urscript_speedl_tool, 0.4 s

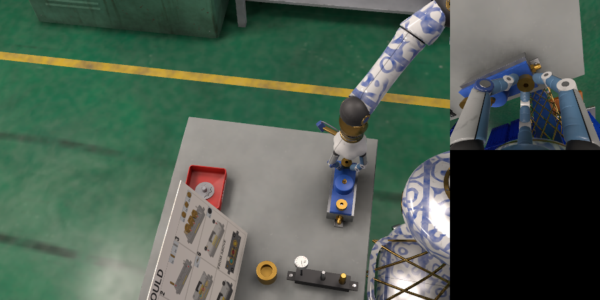R 210 1487 849, 1 100 0, 91 -1 40, 24, tips 0 -20 146, 20 12 146, -15 9 146. Base. Camera 1558, -7 85 52, 100 9 0

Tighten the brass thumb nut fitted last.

speedl(in_tool([0.003, -0.004, -0.002, -0.01, 0.02, 1.22]), a=5)
rq_move(240)
set_thumb([0.000, 0.000, 0.000])
set_index([0.000, 0.000, 0.000])
set_middle([0.004, -0.003, -0.002])
set_base([0.000, 0.000, 0.000])
